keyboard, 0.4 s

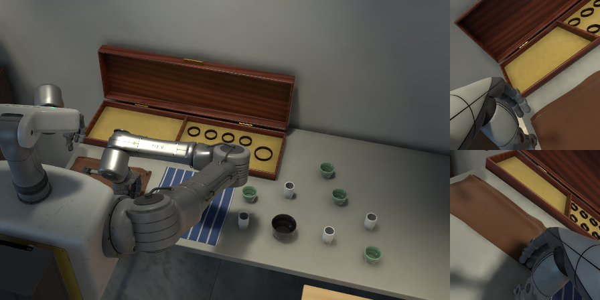R -297 1360 1089, -8 97 -24, 27 26 93, 38, tips 14 23 134, 25 77 135, 6 78 135, -11 78 132. L -469 1269 1254, -6 97 -26, -23 -26 -94, 39, tips 14 -23 134, 25 -78 135, 6 -78 135, -11 -78 132. Base. Camera 1382, 1 72 70, 100 -2 0

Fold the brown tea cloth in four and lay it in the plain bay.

R> d8 w3 q2 L> x1
